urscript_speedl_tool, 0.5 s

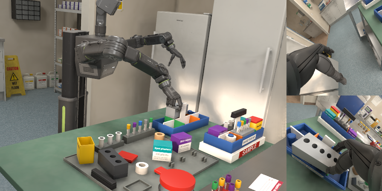R 196 452 1446, 7 99 9, 74 0 -67, 49, tips 10 5 104, 21 66 105, 6 66 105, -8 36 47, -18 35 42. L 251 323 1995, 0 100 0, -95 0 30, 81, tips 13 10 103, 18 -89 104, 3 -90 105, -11 -90 102, -24 -88 86. Base. Camera 552, 2 27 96, 100 -9 0

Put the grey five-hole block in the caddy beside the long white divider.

speedl(in_tool([0.002, 0.008, 0.015, 0.01, -0.07, 0.00]), a=5) # right
rq_move(147) # right
set_thumb([0.004, 0.001, -0.001]) # right
set_index([-0.001, 0.002, 0.000]) # right
set_middle([0.000, 0.000, 0.000]) # right
set_ring([0.000, 0.000, 0.000]) # right
set_little([0.000, 0.000, 0.000]) # right
speedl(in_tool([0.000, 0.000, 0.000, 0.00, 0.00, 0.00]), a=5) # left
rq_move(0) # left
set_thumb([0.000, 0.000, 0.000]) # left
set_index([0.000, 0.000, 0.000]) # left
set_middle([0.000, 0.000, 0.000]) # left
set_ring([0.000, 0.000, 0.000]) # left
set_little([0.000, 0.000, 0.000]) # left
set_base([0.000, 0.000, 0.000])
